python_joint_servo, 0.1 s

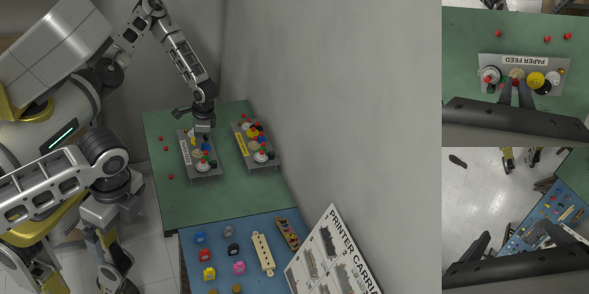R joints 133 37 -102 102 -54 97 -117, 379 -139 436, 0 0 -100, 0 100 0, 110. L joints 51 106 -86 122 85 -59 49, 216 442 100, -7 -5 -100, -54 84 0, 14. Torso joints 478. Base. Camera 733 -484 1129, -30 64 -70, 88 47 5
right.servo_j([2.314, 0.647, -1.787, 1.776, -0.949, 1.696, -2.038])
right.gripper.move(0.110)
left.servo_j([0.884, 1.850, -1.503, 2.131, 1.477, -1.026, 0.862])
left.gripper.move(0.014)
torso.move(0.478)
base.move(0.000, 0.000, 0.000)

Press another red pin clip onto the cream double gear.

right.servo_j([2.315, 0.647, -1.786, 1.774, -0.948, 1.698, -2.039])
left.servo_j([0.880, 1.854, -1.503, 2.115, 1.484, -1.023, 0.841])
left.gripper.move(0.000)
